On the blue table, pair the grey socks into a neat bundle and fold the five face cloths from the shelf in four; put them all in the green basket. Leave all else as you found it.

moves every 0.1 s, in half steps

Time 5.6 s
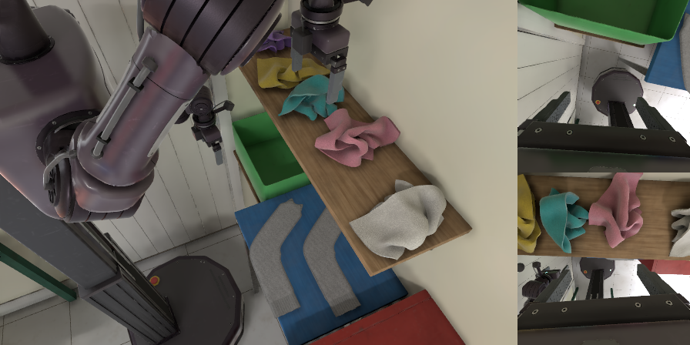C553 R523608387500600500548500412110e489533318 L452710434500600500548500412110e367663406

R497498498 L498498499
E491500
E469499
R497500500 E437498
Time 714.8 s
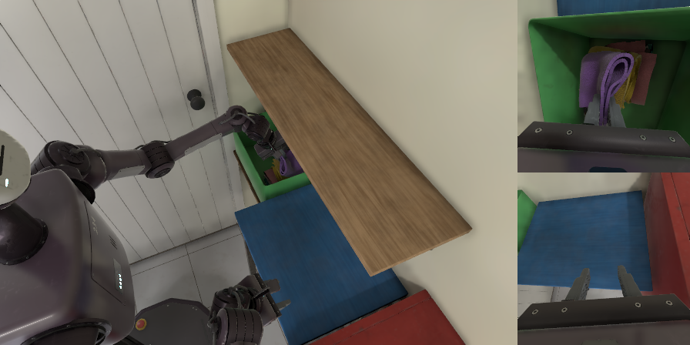C553 R505722320554575538548510413046e478671216 L512743452539591516415542467011e413691411

L487504495499500504500
L489506496498500506500
L489508496498500506500
L490506494
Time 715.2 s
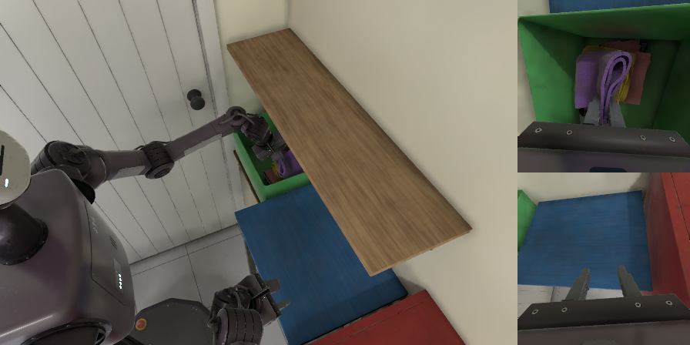C553 R505722320554575538548510413046e478671216 L510745451537592515414539467011e413691410

L490504494499500504500
L489506496498500506500
L491504496
hold
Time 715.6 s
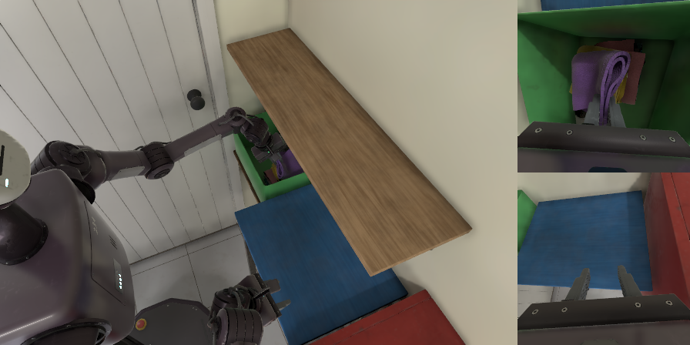C553 R505722320554575538548510413046e478671216 L509746450535593514414537466011e412691410

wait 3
L497498497
hold
hold
L494498498499500502540
L493498497500500500540
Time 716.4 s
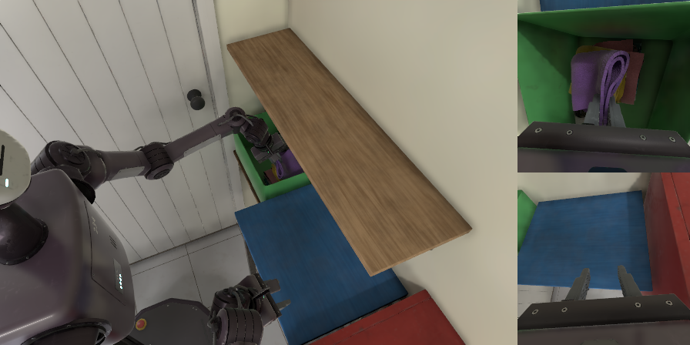C553 R505722320554575538548510413046e478671216 L508746450535593514414537466013e412692410

L491496494500500500540
L489494496500500500537
L489494496
L491498496
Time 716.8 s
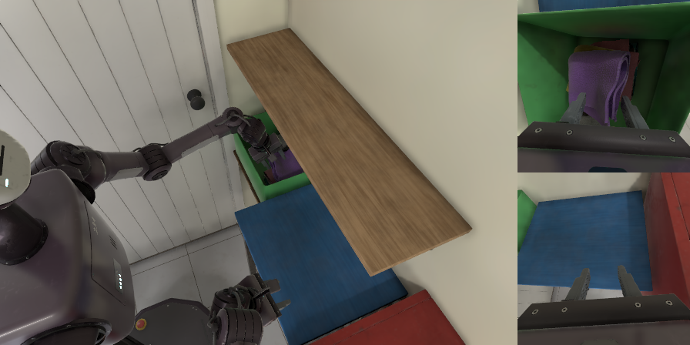C553 R505722320554575538548510413046e478671216 L506746449535593514414538466058e410693410

L493498495
L495496496
hold
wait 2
L493494497
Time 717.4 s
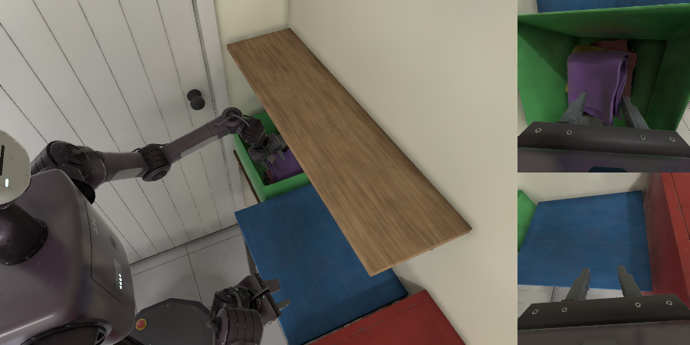C553 R505722320554575538548510413046e478671216 L506746449535593514414537466058e410693410

L487488495499498497500
L483480493
L483476493501500498500
L491472494501500496500
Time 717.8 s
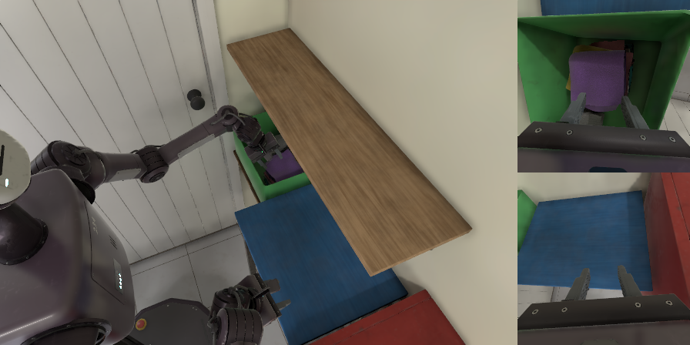C553 R505722320554575538548510413046e478671216 L503742448536592514414539466058e407695409

L495472496501500496500
L497470497501500496500
L499470497501500496500
L500468496501500496500
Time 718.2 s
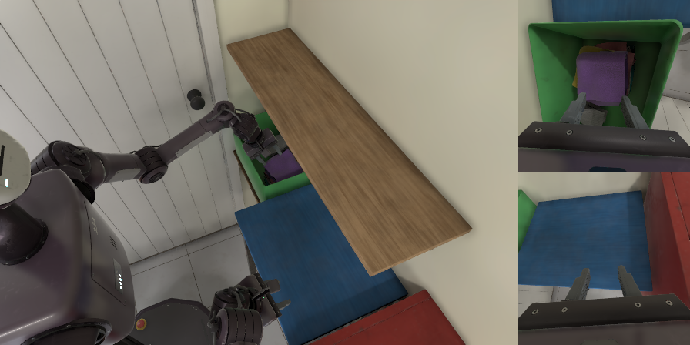C553 R505722320554575538548510413046e478671216 L503736448539591515416542466058e407695409

L500466496501500496500
L499466497501500496500
L499470497501500496500
L499476497
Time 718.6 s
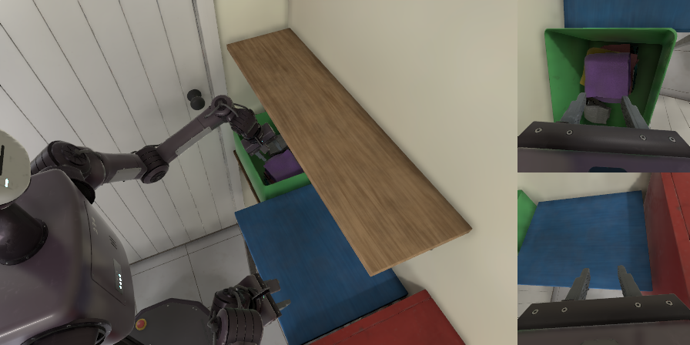C553 R505722320554575538548510413046e478671216 L503729447541590516417545467058e408695409

L499484497501500498500
L501490498
L499496497
hold
